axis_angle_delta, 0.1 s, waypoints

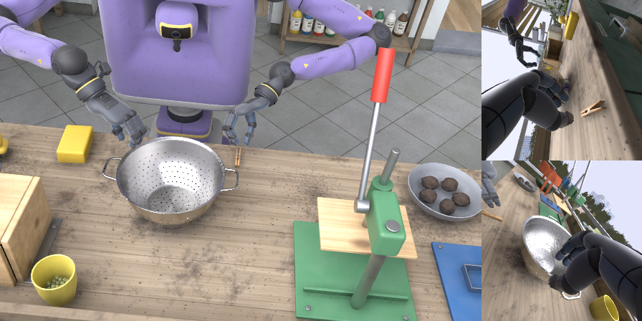R 542 -53 160, 10 17 -98, 49 85 20, 29, tips 17 18 105, 26 62 107, 7 62 107. L 396 201 65, 62 2 -78, -36 90 -26, 20, tips 17 -22 106, 26 -58 106, 7 -58 106. Camera 1351 192 894, -73 1 -69, -6 99 8

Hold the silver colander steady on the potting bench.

right position: 0.0 0.0 0.0; rotation: 0.12 -0.42 -0.90 0.2; gripper: 2.8; thumb: 0.0 -0.1 0.0; index: 0.0 0.0 0.0; middle: 0.0 0.0 0.0
left position: 0.0 0.0 0.0; gripper: 2.0; thumb: 0.0 0.0 0.0; index: 0.0 0.0 0.0; middle: 0.0 0.0 0.0
